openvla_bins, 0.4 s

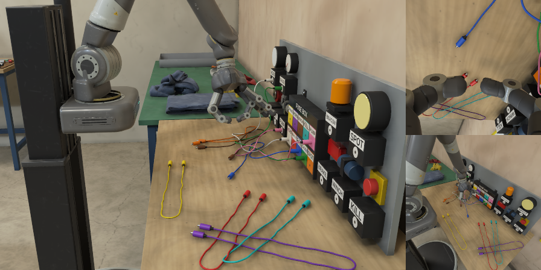R 102 -43 1355, 14 99 3, 97 -15 20, 16, tips 0 -20 158, 30 123 158, 0 19 160, -30 124 157. Base. Camera 573, -1 -95 -32

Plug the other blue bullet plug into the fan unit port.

125 167 128 128 214 160 26 128 128 128 128 128 128 128 128 128 128 128 128 128 128 128
